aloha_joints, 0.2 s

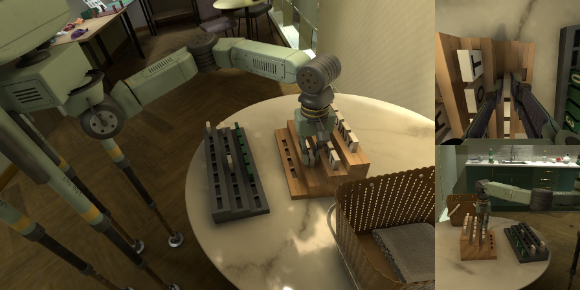R joints -32 98 91 85 82 89 41, 789 -111 842, 0 0 -100, -100 8 0, 17. Torso joints 618. Base. Camera 596 -577 1346, -9 75 -65, 98 -6 -19
[-0.553, 1.714, 1.596, 1.488, 1.423, 1.560, 0.718, 0.14, 0.618, 0.000, 0.000, 0.000]

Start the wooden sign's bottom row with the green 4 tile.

[-0.563, 1.741, 1.571, 1.499, 1.399, 1.584, 0.714, 0.14, 0.618, 0.000, 0.000, 0.000]
